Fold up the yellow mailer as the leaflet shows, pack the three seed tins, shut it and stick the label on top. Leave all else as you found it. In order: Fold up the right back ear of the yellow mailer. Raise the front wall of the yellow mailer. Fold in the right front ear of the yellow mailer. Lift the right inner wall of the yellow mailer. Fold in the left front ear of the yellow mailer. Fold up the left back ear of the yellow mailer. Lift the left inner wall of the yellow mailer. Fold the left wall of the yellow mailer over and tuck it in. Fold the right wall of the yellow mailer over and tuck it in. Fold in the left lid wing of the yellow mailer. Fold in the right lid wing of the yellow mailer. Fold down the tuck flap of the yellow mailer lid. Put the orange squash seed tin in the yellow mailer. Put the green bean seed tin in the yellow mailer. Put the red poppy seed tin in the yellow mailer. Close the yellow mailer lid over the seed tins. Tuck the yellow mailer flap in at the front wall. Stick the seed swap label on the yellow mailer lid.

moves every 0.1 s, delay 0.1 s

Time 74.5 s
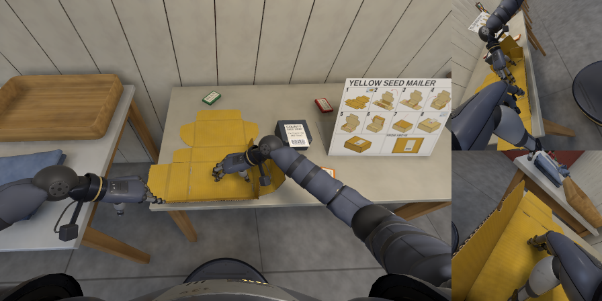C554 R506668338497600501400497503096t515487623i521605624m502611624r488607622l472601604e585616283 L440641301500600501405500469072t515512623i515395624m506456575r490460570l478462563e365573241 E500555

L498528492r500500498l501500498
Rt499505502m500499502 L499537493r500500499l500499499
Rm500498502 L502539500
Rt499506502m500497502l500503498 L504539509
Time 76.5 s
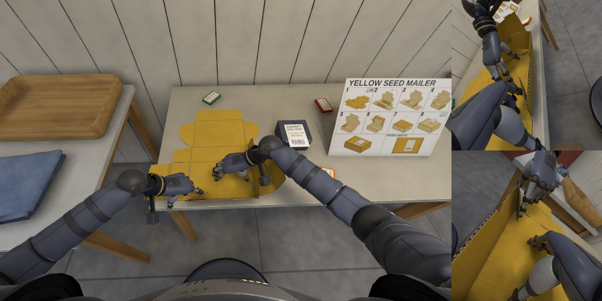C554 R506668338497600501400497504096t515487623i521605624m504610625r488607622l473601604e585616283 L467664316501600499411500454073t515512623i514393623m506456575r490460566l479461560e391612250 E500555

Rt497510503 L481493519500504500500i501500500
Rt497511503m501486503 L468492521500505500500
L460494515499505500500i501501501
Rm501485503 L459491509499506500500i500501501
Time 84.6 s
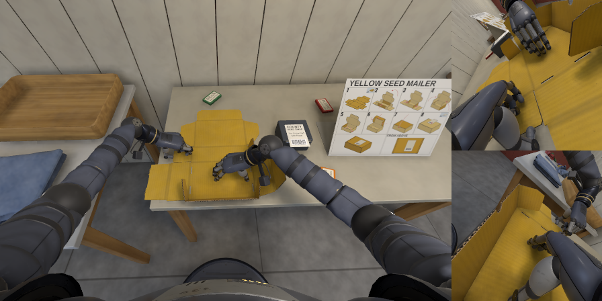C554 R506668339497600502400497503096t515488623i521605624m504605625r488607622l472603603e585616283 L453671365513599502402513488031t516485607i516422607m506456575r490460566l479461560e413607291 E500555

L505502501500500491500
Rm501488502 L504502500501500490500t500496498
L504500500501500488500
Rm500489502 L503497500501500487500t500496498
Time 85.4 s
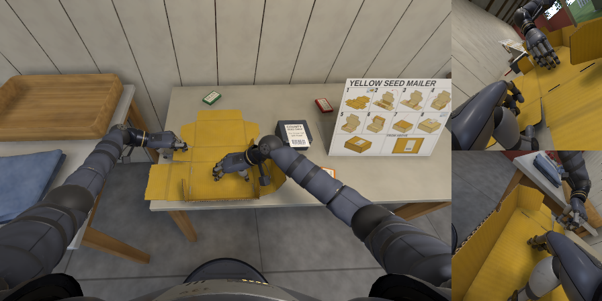C554 R506668339497600502400497503096t516488623i521605624m504605625r488607622l472603603e585616283 L453667365542591506410542489029t516483607i516422607m506456575r490460566l479461560e414608290 E500555

Rt500506501 L512486501500501495500
Rm500491503 L515486501500500498500t501498499
Rt500506501 L517487501t501499500
Rt500505501m500492503 L520488501t501500500
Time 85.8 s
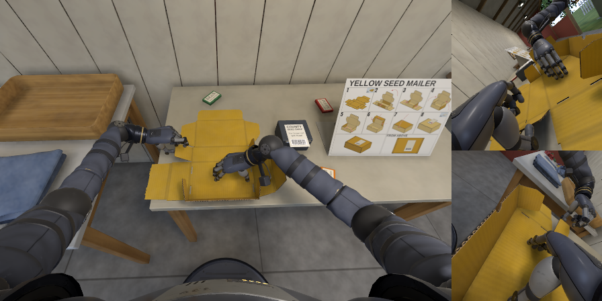C554 R506668339497600502400496504096t516487622i521605624m504605625r488607622l472603603e585616283 L456658365549587507413549490027t515481606i516422607m506456575r490460566l479461560e413609289 E500555

L523491501
L525494502t501502501
L529500502499500501500
Rm501492502 L532507502498500504500t501504501
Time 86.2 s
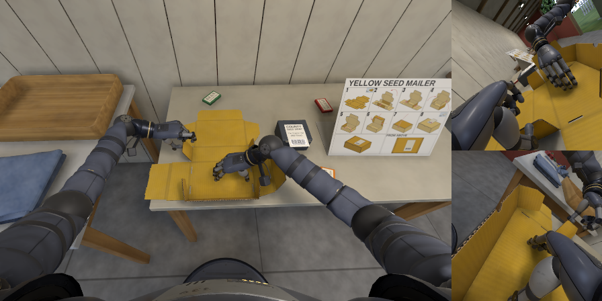C554 R506668339497600502400497503096t515488623i521605624m504606626r488607622l472603603e585616283 L465652366548587507413549490025t516480606i516422607m506456575r490460566l479461560e413610288 E500555

L532515502498500508500t501506501e510501505
L531517504498500511500t501506501
L527516503498500514500
Rt499504500m500492502 L524521502498499516500
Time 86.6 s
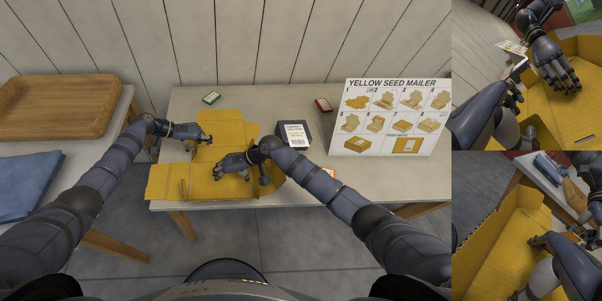C555 R506668338497600502400497504096t516488623i521605624m505606625r488607622l472603603e585616283 L479657366535593504407536489031t517485607i516422607m506456575r490460566l479461560e418610290 E500555

L519523502498499515500
L513523503499500513500
Rt499505501m500492502 L507516503499500508500
Lt499499499
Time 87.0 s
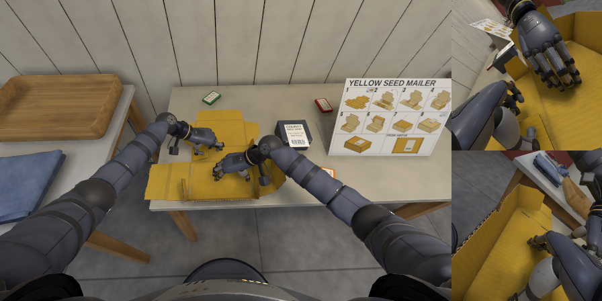C554 R506668338497600502400497504096t516488622i521605624m504606625r488607622l472603603e585616283 L485667366515599502402515488032t517486607i516422607m506456575r490460566l479461560e424609295 E500555

hold
hold
L494495501
Rm500493503 L486485501t499500499
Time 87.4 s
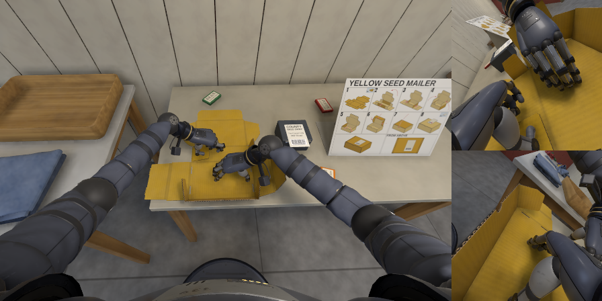C554 R506668338497600501400497504096t515487622i521605624m504606625r488607622l472603603e585616283 L485667366514599502402514488030t516484607i516422607m506456575r490460566l479461560e425609295 E500555

L479475501t499500500
Rm500493503 L474469501500500500500
L471467501
Rt498505501 L470468501t501500500
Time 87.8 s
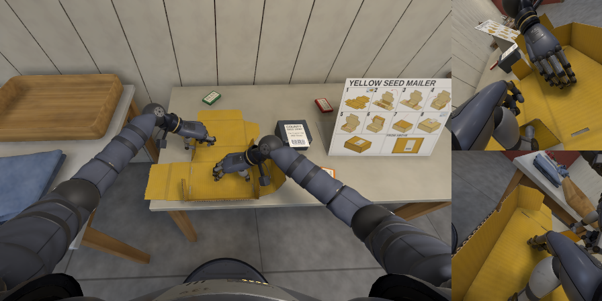C554 R506668338497600502400497504096t515488622i521605624m504606625r488607622l472603603e585616283 L477656366514599502402514488030t515484607i516422607m506456575r490460566l479461560e416607293 E500555

Rm501494502 L479478502
L492492502
hold
hold
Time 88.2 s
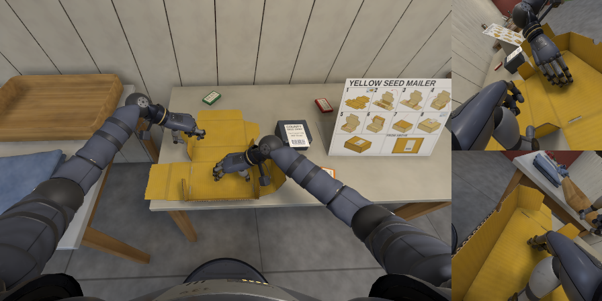C554 R506668339497600502400497504096t515488622i521605624m504606625r488607622l472603603e585616283 L468646365514599502402514488030t516484607i516422607m506456575r490460566l479461560e409604292 E500555

hold
hold
hold
hold
Rm500495502
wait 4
L481504493503497502500
L463506483506493503500
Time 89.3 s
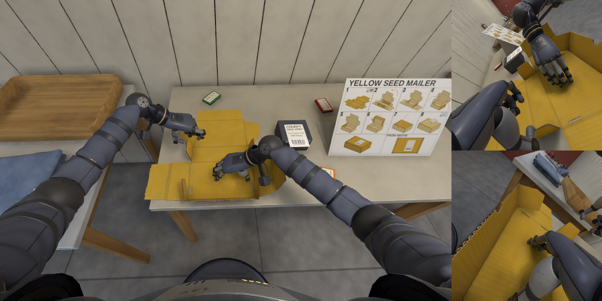C554 R506668338497600501400497504096t515488622i521605624m504606625r488607622l472603603e585616283 L468646365514599502402514488030t516484607i516422607m506456575r490460566l479461560e409604292 E500555

L455506479507491503500
Rm500495502 L456506480506492502500
L460511479502497500500e470494467
L463516477498502498500
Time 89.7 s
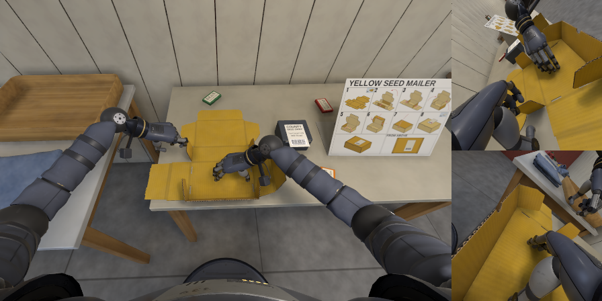C554 R506668339497600502400497504096t515488622i521605624m504606625r488607622l472603603e585616283 L450648357508599513403511478030t516484607i516422607m506456575r490460566l479461560e394605276 E500555

L465519476494505496500
L467523476492507493500
L472529480495508489500
L479535484498507485500
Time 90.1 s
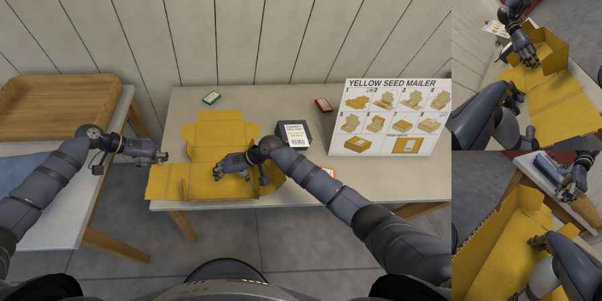C554 R506668338497600502400497504096t515488622i521605624m504606625r488607622l472603603e585616283 L435656345515599506403516483030t516484607i516422607m506456575r490460566l479461560e386603266 E500555

Rm501496502 L490535492500504484500
L500529499501502485500
L507516502500501490500
L509505502500500494500
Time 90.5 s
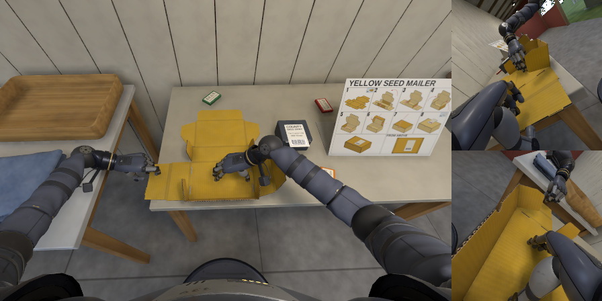C554 R506668339497600502400497504096t515488622i521605624m504606625r488607622l472603603e585616283 L430668339536593505407536490030t516484607i516422607m506456575r490460566l479461560e393609266 E500555

L508501502
L506501502
L504498502500500499500
L504495502500500498500
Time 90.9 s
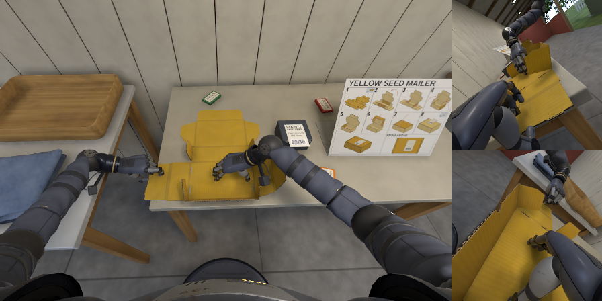C554 R506668339497600502400497504096t515488622i521605624m504606625r488607622l472603603e585616283 L434670340543590505411544490031t516485607i516422607m506456575r490460566l479461560e395611266 E500555

L503492502500500497500
L504490502500501496500t500498499
L506487502500501496500
L508486503500500497500t500497499
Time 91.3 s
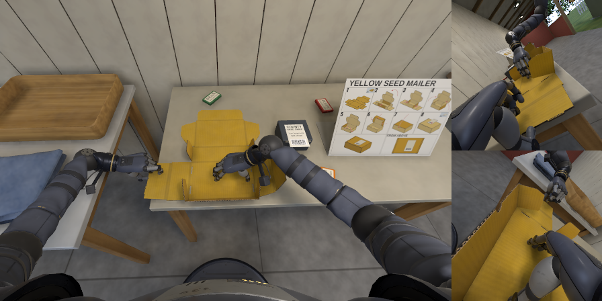C554 R506668339497600502400497504096t515488622i521605624m504606625r488607622l472603603e585616283 L434666340547588506412547491031t516486607i516422607m506456575r490460566l479461560e395611266 E500555

R504516498m500497503 L507492502t499497499
hold
hold
hold
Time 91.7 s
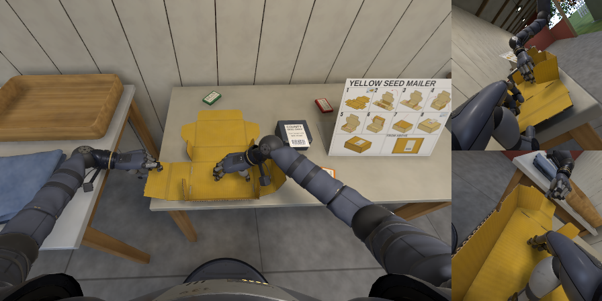C554 R506668339497600502400497504096t515488622i521605624m504606626r488607622l472603603e585616283 L435662340549587506413549491030t516484607i516422607m506456575r490460566l479461560e394610265 E500555

hold
Rm500497502 L508495503
L513488503
Rm500497501 L517485502t499498499
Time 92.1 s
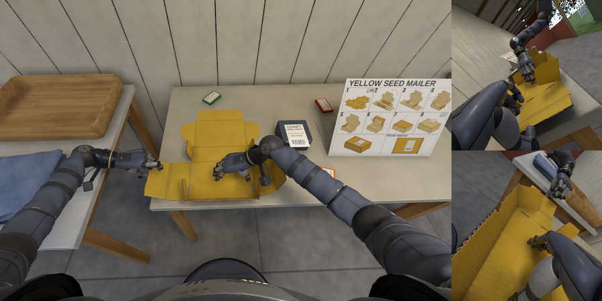C554 R506668339497600502400497504096t515488622i521605624m504606626r488607622l472603603e586616283 L437660340549587506413549491030t516484607i516422607m506456575r490460566l479461560e393610264 E500555

L521486502
R503516498 L524489503e499500500
R503516498 L527492503t500499500
L529496504499500502500
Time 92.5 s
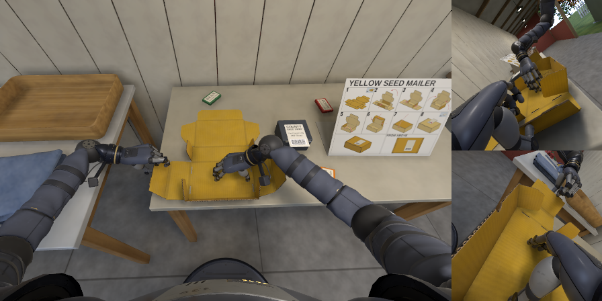C554 R506668339497600501400497504096t515488622i521605624m504607625r488607622l472603603e585616283 L445653340549587506413549491028t515482606i516422607m506456575r490460566l479461560e392609263 E500555

L530501503499500504500t501500500
L529506503499500506500
Rt498505501 L527510502499500506500r500501499
R503516498m500497502 L504507501499500501500r500502499
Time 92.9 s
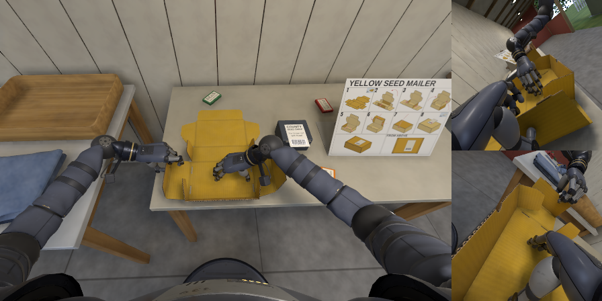C554 R506668339497600502400497504096t515488622i521605624m504606625r488607622l472603603e586616283 L456654341541591505410542491032t516486608i516422607m506456575r490458567l479461560e394610265 E500555

L474504501500499497500t500497499r500501499
L460511501500499495500
L465520500500500495500
L489526502500500495500
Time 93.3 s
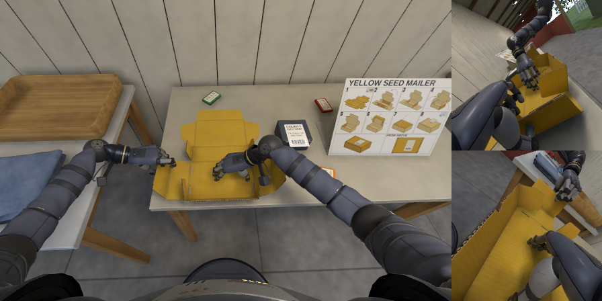C554 R506668339497600502400497504096t515488622i521605624m504607625r488607622l472603603e585616283 L446657340545589505411545490028t516483607i516422607m506456575r490460566l479461560e393610264 E500555

L512525503t500501500
L519506503499501506500
L518484503498500514500e487488503
L519475502498500518500t500501500
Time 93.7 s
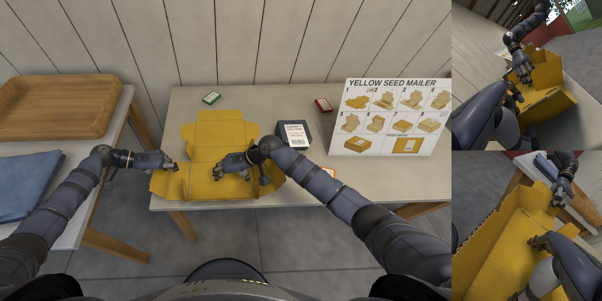C554 R506668338497600501400497504096t515488622i521605624m504607625r488607622l472603603e585616283 L448663340545589505411545490029t516483607i516422607m506456575r490460566l479461560e396613265 E500555

L522476502498500519500
L526479503497500520500
L529483503497500521500l500500499
L531487503498500522500
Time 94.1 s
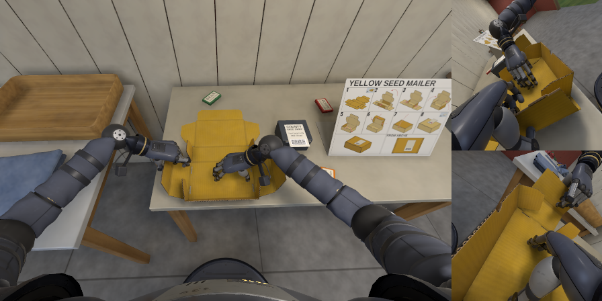C554 R506668339497600501400497504096t515488622i521605624m504606625r488607622l472603603e585616283 L458652341513599501401513490031t516485607i516422607m506456575r490460566l479461560e392606270 E500555

L533492503497499522500
L534497504497499520500t501498499l501500500
Rm500497503 L528500504498500516500
L495499502500500500500
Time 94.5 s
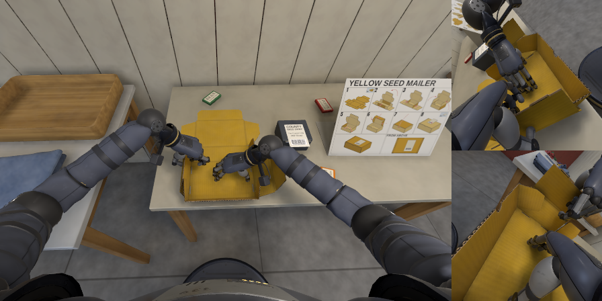C554 R506668338497600501400497504096t515488622i521605624m504606625r488607622l472603603e585616283 L471649341481598498402481489031t516485607i516422607m506456575r490460566l479460559e401604285 E500555

L460496500501500483500l500501500
L445491500502499478500
Rm499496502 L451485501502499482500
L471470502501500490500
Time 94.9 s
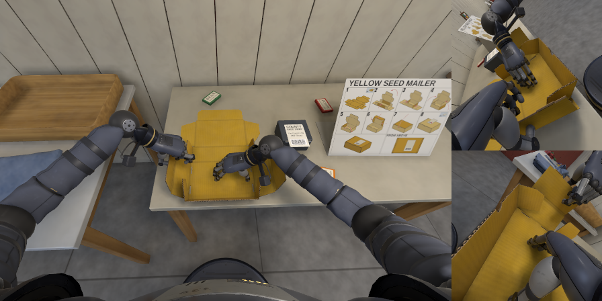C554 R506668339497600502400497504096t515488622i521605624m504606626r488607622l472603603e586616283 L457645341501600501401501489029t517483607i516422607m506456575r490460566l479461559e392602277 E500555

Rt498504501m500497501 L489459503t499501500
L498471503
L499491502
hold
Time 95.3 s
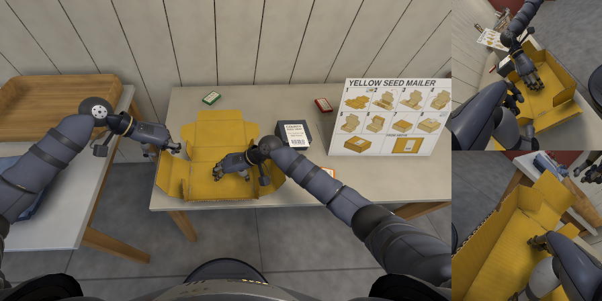C554 R506668338497600501400497504096t515488622i521605624m504606625r488607622l472603603e585616283 L451632340507600502401507489029t516483607i516422607m506456575r490460566l479461559e385596274 E500555

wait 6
Rm500498502
hold
hold
hold
Lt501501501i500499502
Rt499504501 Lt502505508i500493510m500499511r500501505l500500501
Lt503513515i502483517m499491532r499499525l501502514
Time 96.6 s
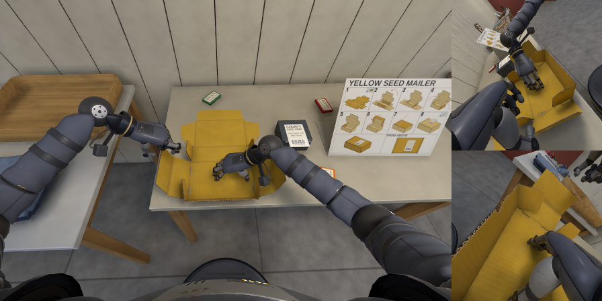C554 R506668338497600501400497504096t515488623i521605624m504606625r488607622l472603603e585616283 L451632340507600501401507489030t516484607i516422608m506456575r490460566l479461559e385596274 E500555

Lt498522515i503479514m498462546r496474550l499490538
Lt499522508i505485506m498441536r497443549l494458546
Lm499449517r499442528l491438528
Lt499506499i502495499m500476502r500459505l495449505
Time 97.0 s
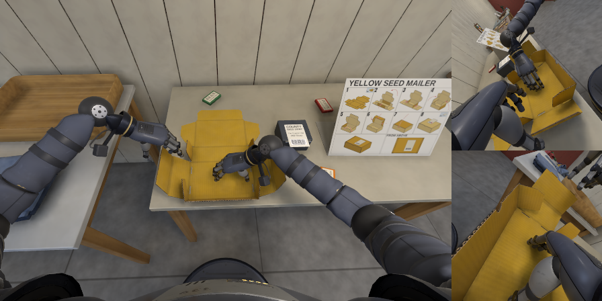C554 R506668338497600501400497504096t515488623i521605624m504606625r488607622l472603603e585616283 L451632340507600501401507489081t516506624i519399625m504422623r487436617l478450599e385596274 E500555

Li501496499m500491499r501481498l499475494
Lr500492498l500490495
Lm500497500r500497499
Rm501498502 L501501500499497500500
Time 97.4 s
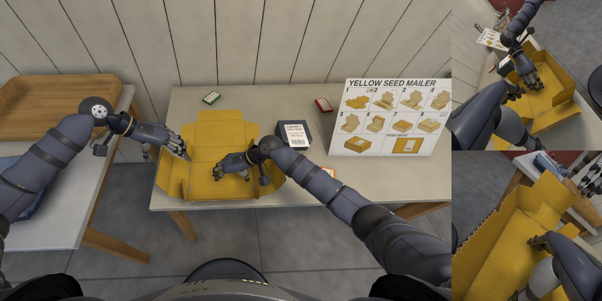C554 R506668338497600501400497504096t515488623i521605624m504606625r488607622l472603603e585616283 L451632340507600501401507489096t515512623i521394624m504395625r488394622l473400605e385596274 E500555

L507498491498486502500
L513495481498475503500
L515493476499471503500
L516494476498470504500
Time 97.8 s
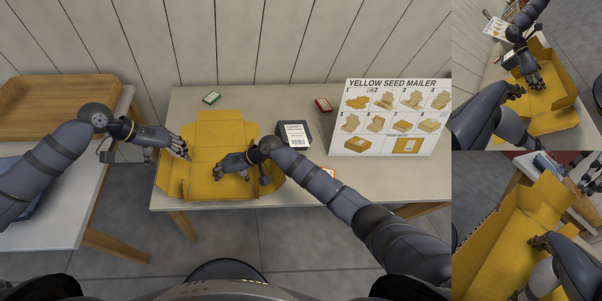C555 R506668338497600501400497504096t516488623i521605624m505606625r488607622l472603603e585616283 L454631335504600500405504469096t515512623i521394624m504394625r487393621l472398603e382595269 E500555

Rm500498502 L519501481495471505500
L522509486493471505500
L525515490491471506500
L526518492490472507500
